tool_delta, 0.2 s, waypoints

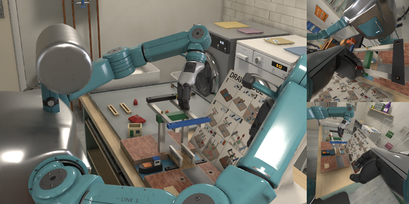R 217 381 710, -35 93 15, 40 0 92, 32, tips 15 23 124, 21 70 125, 4 70 125. L 108 484 1118, 2 100 -2, 35 2 94, 11, tips 16 -33 124, 21 -58 125, 4 -60 125. Base. Camera 673, 0 39 92, 100 -1 0

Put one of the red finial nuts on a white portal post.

R501500500500500500499t500500500i500499500m500500500 L500500501499500504501t500501500i500499500m500499500
